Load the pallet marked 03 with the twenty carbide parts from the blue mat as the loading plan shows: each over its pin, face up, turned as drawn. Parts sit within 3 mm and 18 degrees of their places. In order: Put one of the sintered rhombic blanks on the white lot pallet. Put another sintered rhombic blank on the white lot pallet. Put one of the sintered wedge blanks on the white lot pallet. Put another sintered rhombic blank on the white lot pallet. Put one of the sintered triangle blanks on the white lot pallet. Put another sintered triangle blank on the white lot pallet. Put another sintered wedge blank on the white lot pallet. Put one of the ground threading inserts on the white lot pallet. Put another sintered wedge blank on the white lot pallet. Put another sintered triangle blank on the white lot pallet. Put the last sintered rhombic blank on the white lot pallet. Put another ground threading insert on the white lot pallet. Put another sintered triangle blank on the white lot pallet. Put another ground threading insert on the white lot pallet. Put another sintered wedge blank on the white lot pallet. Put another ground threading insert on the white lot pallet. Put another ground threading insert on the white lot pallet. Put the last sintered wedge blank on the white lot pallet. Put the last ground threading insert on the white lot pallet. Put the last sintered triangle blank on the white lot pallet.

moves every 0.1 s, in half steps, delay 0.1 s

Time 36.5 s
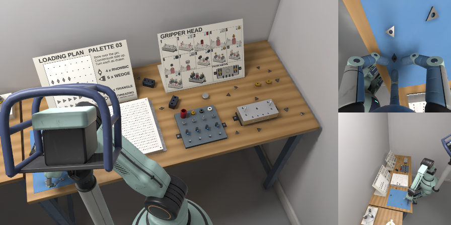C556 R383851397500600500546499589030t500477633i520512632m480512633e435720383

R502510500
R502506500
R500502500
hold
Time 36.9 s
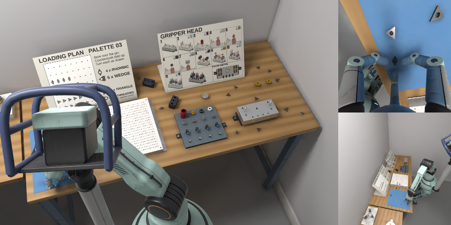C556 R383852397500600500546500589030t500477633i520512632m480512633e435721384

hold
R506508500t500505500i496498501m504497500
R512516501
R508516500i496497500m504497500
R502512502t500504500i495497500m505498500
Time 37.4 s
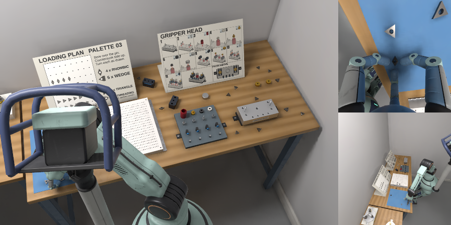C556 R384854397500600500546500589024t500481633i518511633m482510633e434722384

R500508502i495497500m505498500
R500504500t500503500m505498500
Rt500504500i495497500m504498500
Rt500499500i500500499m504497500
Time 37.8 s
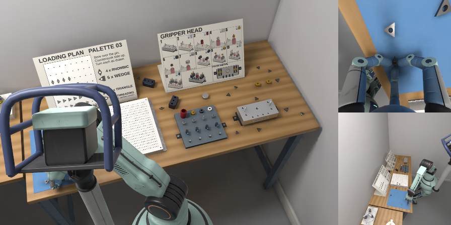C556 R385855397500600500546500589015t500484633i513508633m487508633e434722385

Rt500501499i497498498m502499498
Rt500502497i495497496m504497496
Rt500503498m503498497
hold
Ri496497498
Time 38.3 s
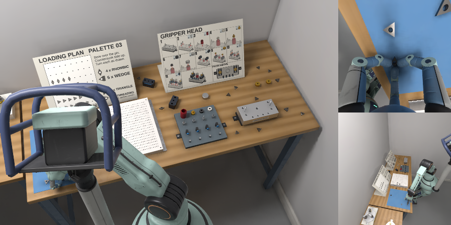C556 R385856397500600500546500589012t500485632i512508632m489506632e434723385

R500500500
R500498500
R500496500
R500494500t500503498i495496496m504498498
R500488500t500504498i494496496
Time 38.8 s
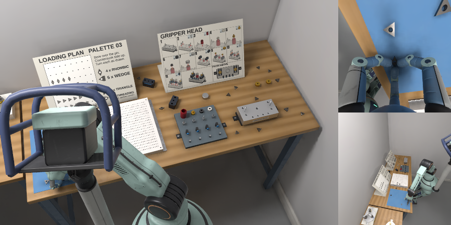C556 R385855397500600500546500589012t500485632i512507632m489506631e434722385

R502480504500498500500
R517476521500484500500
R536476544500466500500
R557476571500446500500
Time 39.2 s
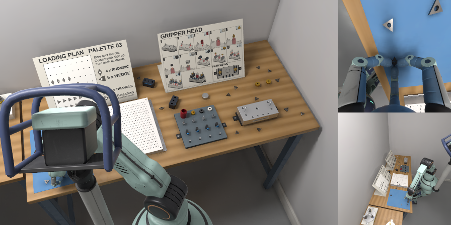C556 R387851400500600500537500593012t500485632i512507632m489506632e437720385

R572480589500430498500
R580484598500422498500
R581486600500420498500
R581486600502420498500
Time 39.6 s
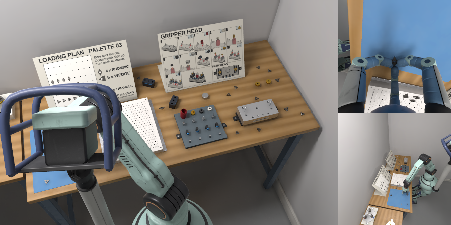C556 R403846420500600499485501599012t500485632i512507632m489506632e447716392

R581486600502420498500
R581488600502422498500
R581490600502422498500i495495496
R581492600502420498500
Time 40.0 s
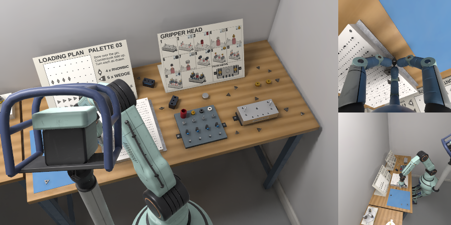C556 R420844442500600499432500573012t500485632i512507632m489506632e458715401

R576496594502424498500
R562504577502438498500
R544510552500456498500
R521516527500476498500
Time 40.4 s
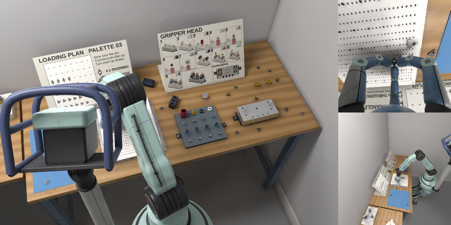C556 R436844461500600499404500528012t500485632i512507632m489506632e466718410

R506516508
R500512500
R498506500
hold
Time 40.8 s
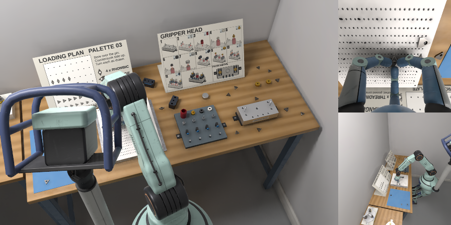C556 R437846463500600499403500524012t500485632i512507632m489506632e465720412

R500500500
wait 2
R500504502
R500508502
R500510502
